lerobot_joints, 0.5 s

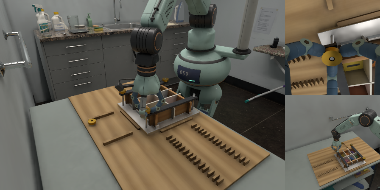R joints -13 47 79 -2 47 164, 568 130 87, 0 0 -100, -86 -51 0, 25, tips 0 -21 131, 17 11 131, -18 9 132. Torso joints 291. Base. Camera 975 500 446, -64 -61 -46, -69 73 -1
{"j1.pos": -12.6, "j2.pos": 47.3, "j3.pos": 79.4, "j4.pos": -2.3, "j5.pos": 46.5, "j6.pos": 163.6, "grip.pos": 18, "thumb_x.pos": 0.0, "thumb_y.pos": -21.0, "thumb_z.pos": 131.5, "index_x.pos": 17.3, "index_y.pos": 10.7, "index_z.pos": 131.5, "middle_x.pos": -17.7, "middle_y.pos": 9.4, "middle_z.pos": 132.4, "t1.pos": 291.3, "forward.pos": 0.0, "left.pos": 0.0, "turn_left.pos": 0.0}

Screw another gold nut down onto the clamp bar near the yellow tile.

{"j1.pos": -12.7, "j2.pos": 47.6, "j3.pos": 78.8, "j4.pos": -2.3, "j5.pos": 47.1, "j6.pos": 106.4, "grip.pos": 24, "thumb_x.pos": 0.0, "thumb_y.pos": -26.1, "thumb_z.pos": 132.1, "index_x.pos": 20.9, "index_y.pos": 11.7, "index_z.pos": 131.5, "middle_x.pos": -22.0, "middle_y.pos": 11.5, "middle_z.pos": 132.5, "t1.pos": 291.3, "forward.pos": 0.1, "left.pos": -0.1, "turn_left.pos": 0.0}
